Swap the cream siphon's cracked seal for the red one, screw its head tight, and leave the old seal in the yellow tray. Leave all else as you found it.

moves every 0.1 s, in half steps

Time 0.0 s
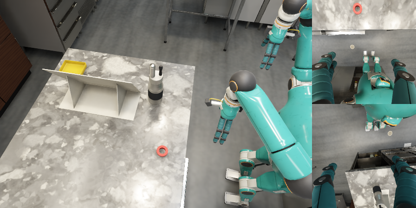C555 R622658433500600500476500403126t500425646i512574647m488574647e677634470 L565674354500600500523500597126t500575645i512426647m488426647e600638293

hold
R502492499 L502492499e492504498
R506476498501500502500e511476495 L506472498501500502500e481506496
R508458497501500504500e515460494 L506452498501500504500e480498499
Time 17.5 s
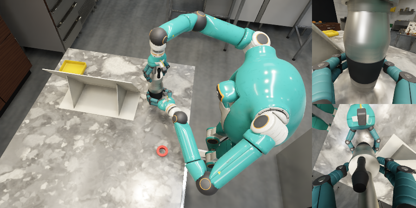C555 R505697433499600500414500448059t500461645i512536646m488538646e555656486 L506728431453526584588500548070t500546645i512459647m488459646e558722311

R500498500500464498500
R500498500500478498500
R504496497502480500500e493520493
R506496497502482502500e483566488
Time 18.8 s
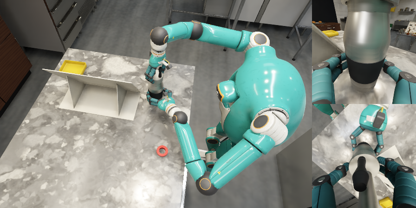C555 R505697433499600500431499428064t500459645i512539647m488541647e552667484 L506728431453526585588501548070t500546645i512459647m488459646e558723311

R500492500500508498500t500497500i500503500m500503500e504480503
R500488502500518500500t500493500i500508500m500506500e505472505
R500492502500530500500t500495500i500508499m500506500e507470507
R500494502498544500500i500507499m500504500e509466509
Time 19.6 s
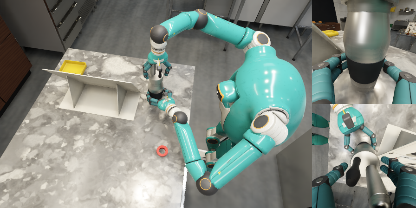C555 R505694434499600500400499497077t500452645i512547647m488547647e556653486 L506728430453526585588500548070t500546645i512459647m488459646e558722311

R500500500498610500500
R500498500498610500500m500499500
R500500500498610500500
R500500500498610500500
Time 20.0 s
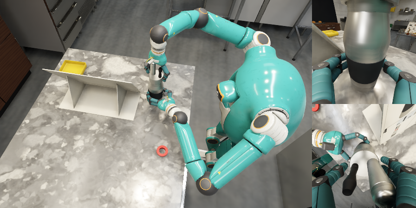C555 R505694434500600500430500572077t500452645i512547647m488547647e556652486 L506728430453526585588500548070t500546645i512459647m488459646e558722311

R500500500498610500500
R500498500498608500500e506484501
R500498500498610500500
R500500500500608500500
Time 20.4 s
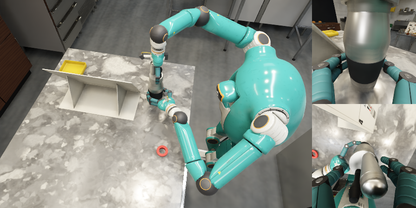C555 R505694433500600500506500600077t500452645i512547647m488546647e557649486 L506728430453526585588500548070t500546645i512459647m488459646e558722311

R500502502500592500500
R500498500498570500500
R500498500498542500500
R500500500500516500500
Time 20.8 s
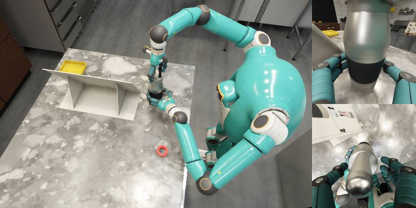C555 R505694434500600499556501583077t500452645i512547647m488546647e557648486 L506728430453526585588500548070t500546645i512459647m488459646e558722311

hold
hold
R500506500t500504500i500495500m500495500
R500510500
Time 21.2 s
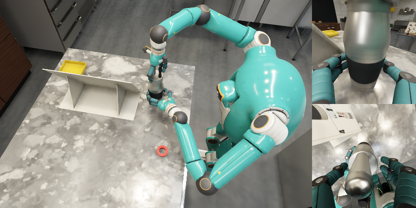C555 R505695434500600500557500582076t500453645i512546647m488546647e557648486 L506728430453526585588500548070t500546645i512459647m488459646e558722311

R500510500t500504500
R500508500t500499500i500495500m500495500
Rt500499500i500495500m500495500
Ri500495500m500495500
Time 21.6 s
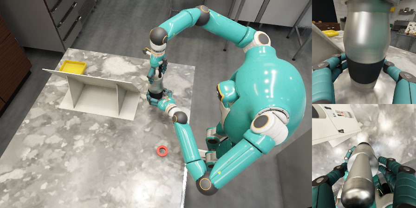C555 R505697434500600500557500582069t500454645i512540647m488540647e557649487 L506728430453526585588500548070t500546645i512459647m488459646e558722311

Ri500495500m500495500
R500500500500496500500i500495500m500495500
R500500500500480500500i500495500m500495500
R500500500500458500500t500507500i500495499m500495499
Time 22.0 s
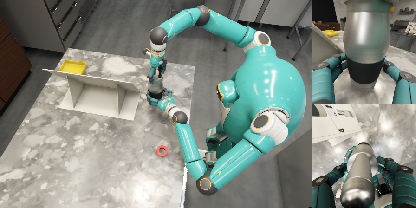C555 R505697434500600500552500586065t500454645i512537647m488536647e557649487 L506728430453526585588500548070t500546645i512459647m488459646e558722311

R500498500502432502500t500521497i500486497m500486497
R500500500502412502500t500534493i500476494m500477494
R500498500502402500500t500536491i500472493m500474493
R500498498500402500500t500537490i500469492m500471492
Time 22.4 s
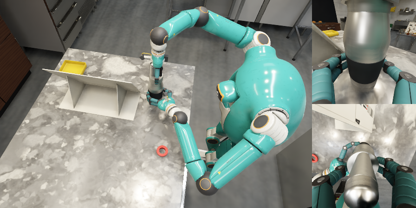C555 R505697434499600500493500600060t500458645i512536647m488534646e556651487 L506728430453526585588500548070t500546645i512459647m488459646e558722311

R500498498500402500500
R500498498502402500500
R500498498502402500500
R502498498500400500500
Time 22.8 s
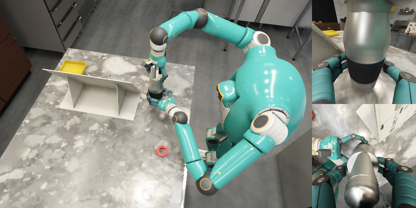C555 R505697434499600500434499575059t500459645i512536647m488534646e556653487 L506728430453526585588500548070t500546645i512459647m488459646e558722311

R502498500500400500500
R502498500502402500500
R502498498502400500500
R502498498502402500500
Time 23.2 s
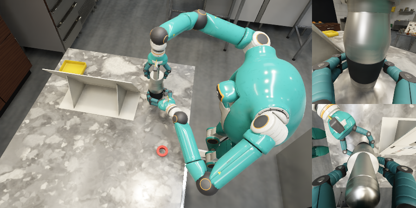C555 R505696434499600500400499501059t500459645i512536647m488534646e555655487 L506728430453526585588501548070t500546645i512459647m488459646e558722311

R502498500502402500500
R502498500502404498500
R502498500502422498500
R502498500502444500500e494516497
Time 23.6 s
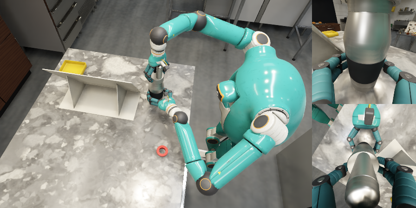C555 R505696433499600500421499438059t500459645i512536647m488534647e555656487 L506728431453526585588501548070t500546645i512459647m488459646e558722311

R502498502500470500500
R502498502500490500500
hold
hold
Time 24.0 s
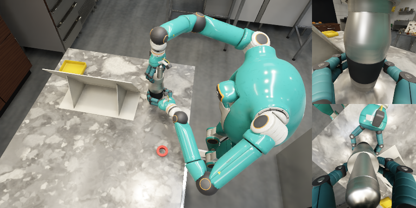C555 R505696434499600500431499428059t500459645i512536647m488534647e554658487 L506728431453526585588501548070t500546645i512459647m488459646e558723311

Rt500518497i500483497m500485497e497510496
R502496500t500499500i500499500m500499500
Rt500498500i500501500m500501500e497512496
R502494500t500497500i500502500m500502500
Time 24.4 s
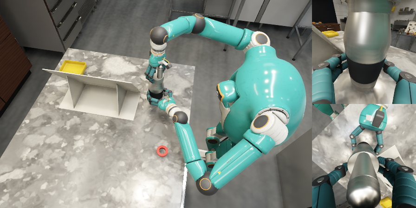C555 R505696434499600500431499428063t500457645i512538647m488536647e554660486 L506728431453526585588501548070t500546645i512459647m488459646e558722311

R504490501500510498500t500497500i500503500m500503500
R508486501500522498500t500493500i500508500m500510500e506474503
R506490501500536500500t500495500i500509499m500510499e509464507
R502496500500550500500t500498500i500508499m500508499e509472505
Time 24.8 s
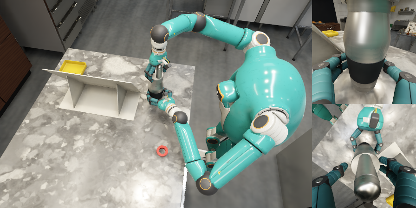C555 R506694434500600500423500436074t500452645i512543647m488544647e555656487 L506728431453526585588501548070t500546645i512459647m488459646e558723311

R500500500498574500500t500501500i500503499
R500500500498598500500i500499500m500499500e508476503
R500500500498606500500
R500498500498606500500
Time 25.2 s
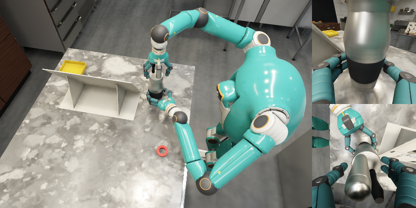C555 R506694434499600500400499502078t500452645i512547646m488548646e556651487 L506728431453526585588500548070t500546645i512459647m488459646e558722311

R500502500498606500500
R500500500498606500500
R500500500498606500500e506484501
R500498500498608500500
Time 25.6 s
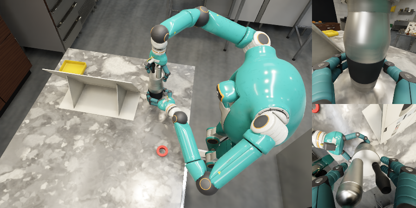C555 R506694434499600500432500573077t500452645i512547647m488547647e557649487 L506728431453526585588500548070t500546645i512459647m488459646e558722311

R500498500498608500500
R500500500498608500500
R500500500498608500500
R502500500500608498500
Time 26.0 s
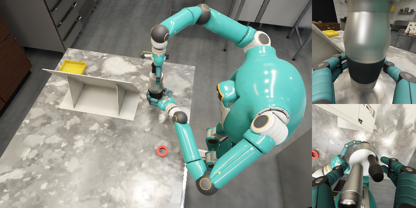C555 R506694434499600499507501600077t500452645i512547647m488547647e558647487 L506728431453526585588500548070t500546645i512459647m488459646e558722311

R500500500500606498500
R500500500498606500500
R500500500498606500500
R500500500498608500500
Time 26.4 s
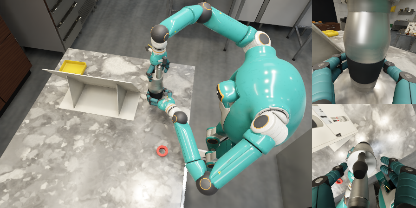C555 R506694434500600500577501564077t500452645i512547647m488547647e559645487 L506728431453526585588500548070t500546645i512459647m488459646e558722311

R500500500498608500500
R500500500500608500500e509480495
R502500500500608500500
R500500500498608500500
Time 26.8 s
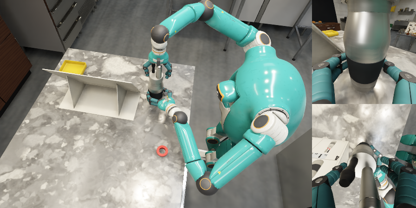C555 R506694434499600500600501498078t500452645i512547647m488547647e560641486 L506728431453526585588500548070t500546645i512459647m488459646e558722311

R500500500498606500500
R500498500498606500500
R500498500498606500500
R500500500498606498500
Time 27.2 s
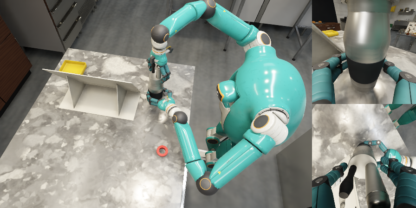C555 R506694434499600500560500420078t500452645i512547647m488547647e562638485 L506728431453526585588500548070t500546645i512459647m488459646e558722311

R500500500498606500500
R500500500498604500500
R500500502498584500500
R500500500500560500500
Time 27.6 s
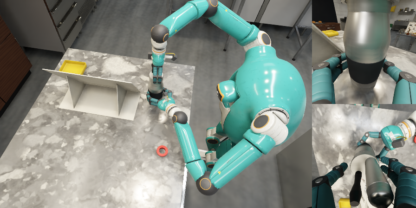C555 R506694434499600500490499400078t500452645i512547647m488547647e563635484 L506728431453526585588500548070t500546645i512459647m488459646e558722311

R502500500500532498500
R500500500500510500500
hold
R500500500500500500500
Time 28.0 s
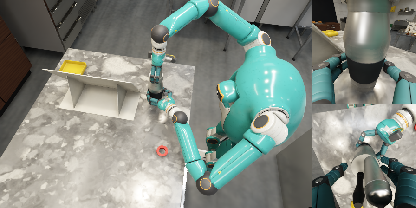C555 R506694434499600500476500403078t500452645i512547647m488547647e563634483 L506728431453526585588500548070t500546645i512459647m488459646e558722311

Rt500503500i500496500m500496500
R500506498t500504500i500495500m500495500
R500510498t500504500i500495500m500495500
R500512500t500503500i500495500m500495500
R500508502t500505500i500495500m500499500
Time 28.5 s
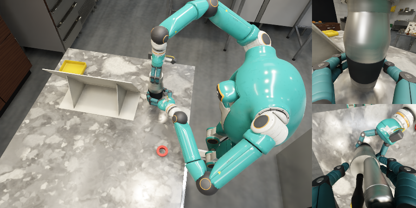C555 R506696433499600500476500403069t500456645i512542647m488543647e563635483 L506728431453526585588500548070t500546645i512459647m488459646e558722311

R500504502t500505500i500495500m500501500
Rt500505500i500501500m500501500
Rt500505500i500501500
R500502500500496500500t500501500i500499500m500499500
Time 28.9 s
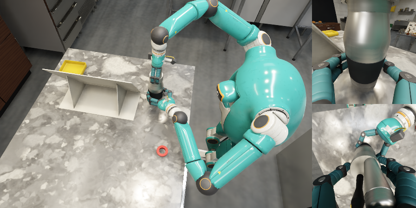C555 R506696434499600500476500403064t500461645i512541647m488544647e563635483 L506728431453526585588500548070t500546645i512459647m488459646e558722311

R500502500500478500500t500513498i500488498m500489499
R500500500500456500500t500526494i500477496m500478497e500502502
R500500500500428500500t500535489i500471494m500471495
R500500498500408500500m500473495
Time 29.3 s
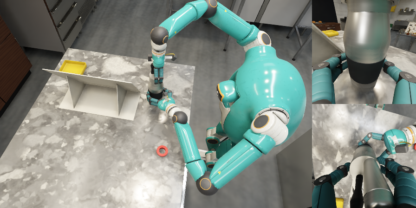C555 R506696434500600500518500402059t500462645i512537646m488540646e562636484 L506728431453526585588500548070t500546645i512459647m488459646e558722311

R500500498502400500500t500536487i500471493m500472494
R500500498502396502500i500472493
R500500498500394502500
R502500498500396500500
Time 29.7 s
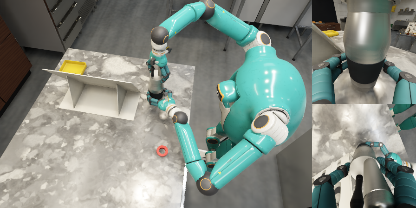C555 R506696434499600500582501442059t500462645i512537646m488540646e561640486 L506728430453526585588501548070t500546645i512459647m488459646e558722311

R502500498502394500500
R503500496502394500500
R503500496500396500500
R502500498500396498500
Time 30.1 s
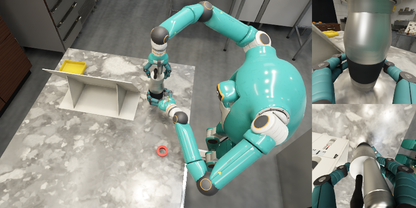C555 R506696434499600500600501508059t500462645i512537646m488540646e559643487 L506728430453526585588501548070t500546645i512459646m488459646e558722311

R502500498502396498500e496508501
R504500499502396500500
R504500499500396500500
R504500499500396498500
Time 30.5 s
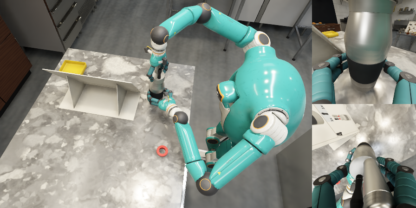C555 R506696434499600500558501582059t500462645i512536646m488540646e558646487 L506728430453526585588502548070t500547645i512460646m488460646e558723311

R504500499502396498500
R504500499502394500500
R504500499502394500500
R506500501502396500500
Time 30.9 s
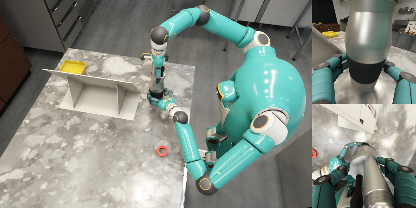C555 R506696433499600500483500599059t500462645i512537646m488540646e557649487 L506728431453526585588503548070t500547645i512460647m488460646e558723311

R504500501502396498500e500506502
R504500501502394498500
R504500501502394498500
R504500503502398500500 Lt500461491i500528493m500528494
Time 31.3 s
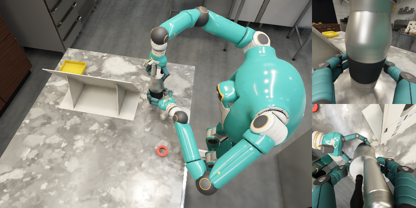C555 R506696433499600500418499557059t500463645i512537646m488540646e556650487 L506728431453526585588502548070t500547645i512460647m488460646e558723312

R504500503502418500500
R502498502500442498500
R502496502500468498500
R502492502
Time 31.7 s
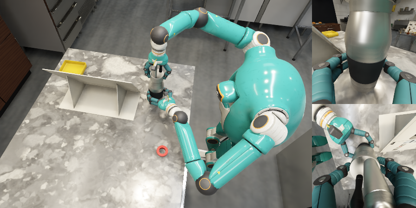C555 R506696433499600499403500524059t500463645i512537646m488540646e556652487 L506728431453526585588502548070t500547645i512460647m488460646e558723312

hold
hold
hold
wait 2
L500500500500500500500
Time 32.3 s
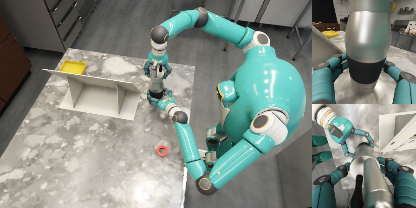C555 R506695433499600499403500524059t500463645i512537646m488540646e556652487 L506728431453526585588502548070t500547645i512460647m488460646e558723311

hold
hold
hold
R502492502 L498500498503500496500t500476497i500517497m500517497
R502484502 L498502498t500496500i500503500m500503500
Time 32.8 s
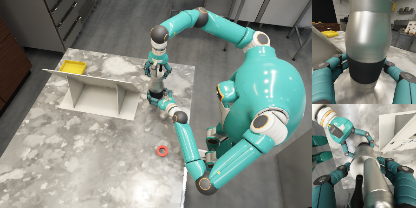C555 R506694434499600499403500524059t500463645i512537646m488540646e556651487 L506728431454526585588501548070t500548645i512460647m488460646e558722311

R502470500 Lt500501500i500499500m500499500
R503462504 Lt500502500i500497500m500497500
R507466525 Lt500503500i500496500m500496500
R513474552 L500498500500500498500t500505500i500491500m500491500
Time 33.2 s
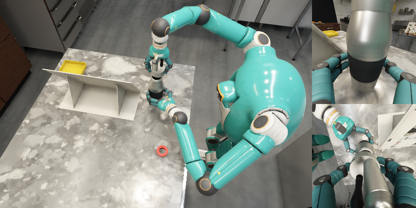C555 R507687437499600500403500524059t500463645i512537646m488540646e557648488 L506728430454526585588500548078t500552645i512457647m488457646e558722311

R520482577e529478567 L500490502493500495500t500505500i500491500m500491500
R526490594e539480582 L500476502485500490500t500504500
R527494600e541492584 L499456504470500482500i500497500m500497500
R525496598 L497438504457500476500
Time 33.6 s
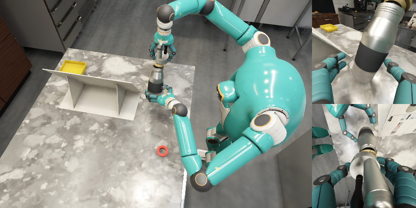C555 R513685457499600500403499525059t500463645i512537646m488540646e565645505 L505721431457544579588499548090t500556645i512449647m488449647e550712312

R524496592 L497426506447500473500t500497501
R523494584 L499422506444500468500t500496500
R516494563 L499420506442502466500
R509496538 L499420506442502468500
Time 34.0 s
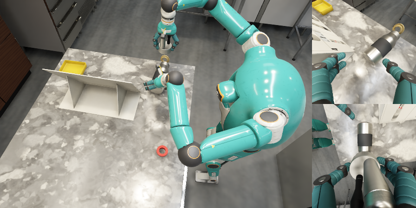C555 R517685474499600499403499524059t500463645i512537646m488540646e573647518 L505705431472580553588499548086t500553645i512449647m488449647e536681327

R504498517 L499418506442502468500t500499500
L499420508444500468500
L499428508447500471500
L499436506451500473500
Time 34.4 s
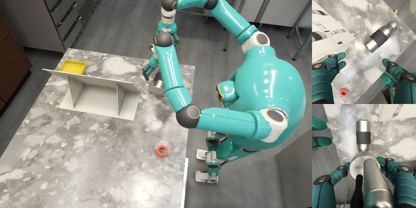C555 R517685475500600500403500524059t500463645i512537646m488540646e574647519 L505689432493599516588498548086t500552645i512449647m488449647e533659353

L499452504464500481500e527434598
L500470502477500489500e526450562
L498486498489500494500e516472532
R500500498
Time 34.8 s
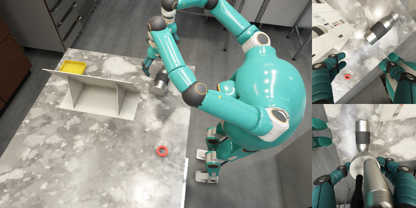C555 R517685475500600500403500524059t500463645i512537646m488540646e574647519 L505683432502600501588498548086t500552645i512449647m488449647e538648369

hold
L498500500
hold
hold
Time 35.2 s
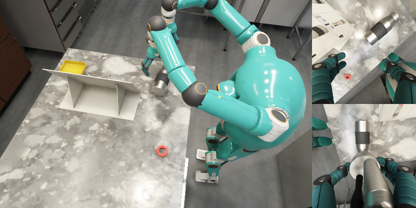C555 R517685475500600500403500524059t500463645i512537646m488540646e574647519 L505683432502600501588498548086t500552645i512449647m488449647e538648369

hold
hold
hold
hold
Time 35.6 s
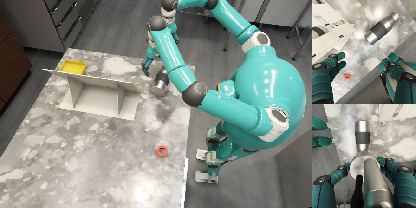C555 R517685475500600500403500524059t500463645i512537646m488540646e574647519 L505683432502600501588498548086t500552645i512449647m488449647e538648369

hold
hold
hold
hold
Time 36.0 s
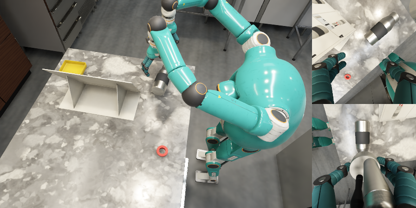C555 R517685475500600500403500524059t500463645i512537646m488540646e574647519 L505683432502600501588498548086t500552645i512449647m488449647e538648369

hold
hold
hold
hold
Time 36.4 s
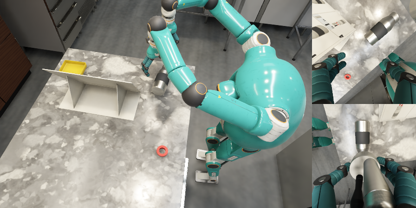C555 R517685475500600500403500524059t500463645i512537646m488540646e574647519 L505683432502600501588498548086t500552645i512449647m488449647e538648369

hold
R497498506500508500500 Lt500508500i500492500m500492500
R494498515500520500500 Lt500511500i500489500m500489500e502492498
R488498527500538500500
